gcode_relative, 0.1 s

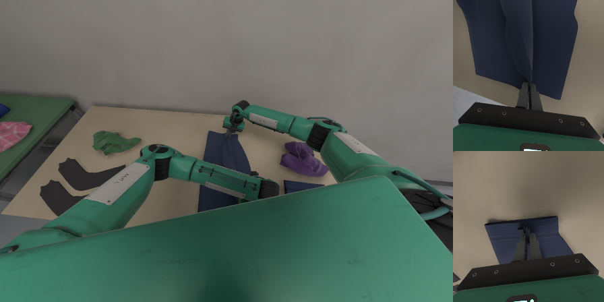R 674 -138 841, 8 28 -96, -28 -91 -29, 7. L 256 -117 864, 8 27 -96, -29 -91 -29, 4. Base. Head -11 57. Camera 124 -16 1547, 53 -11 -84, -20 -98 0

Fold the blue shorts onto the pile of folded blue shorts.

T1 G91 G1 X-1.0 Y-1.9 Z-2.8 A0.6 B-0.3 C0.1 S7.7
T2 G91 G1 X-1.7 Y-6.1 Z-10.1 A0.8 B-0.5 C0.0 S0.0
